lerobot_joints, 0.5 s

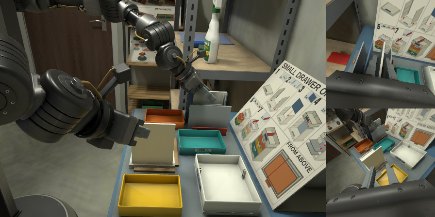R joints 73 46 -65 84 -54 15 -119, 657 -212 1063, 33 74 -59, 91 -40 0, 30. L joints 90 7 -119 52 -41 -26 -35, 829 175 986, 75 14 -64, 16 -99 -3, 22. Torso joints 790. Base. Camera 766 -617 1332, -12 88 -46, 99 16 4
{"right_j1.pos": 72.6, "right_j2.pos": 46.1, "right_j3.pos": -65.5, "right_j4.pos": 84.1, "right_j5.pos": -53.9, "right_j6.pos": 14.7, "right_j7.pos": -118.7, "right_grip.pos": 27, "left_j1.pos": 90.4, "left_j2.pos": 7.0, "left_j3.pos": -118.8, "left_j4.pos": 51.9, "left_j5.pos": -40.9, "left_j6.pos": -25.7, "left_j7.pos": -35.1, "left_grip.pos": 20, "t1.pos": 790.5, "forward.pos": 0.0, "left.pos": 0.0, "turn_left.pos": 0.0}

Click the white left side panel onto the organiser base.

{"right_j1.pos": 72.6, "right_j2.pos": 46.1, "right_j3.pos": -65.5, "right_j4.pos": 84.1, "right_j5.pos": -53.9, "right_j6.pos": 14.7, "right_j7.pos": -118.7, "right_grip.pos": 27, "left_j1.pos": 90.8, "left_j2.pos": 7.2, "left_j3.pos": -118.7, "left_j4.pos": 52.4, "left_j5.pos": -41.2, "left_j6.pos": -25.8, "left_j7.pos": -34.9, "left_grip.pos": 0, "t1.pos": 790.5, "forward.pos": 0.0, "left.pos": 0.0, "turn_left.pos": 0.0}
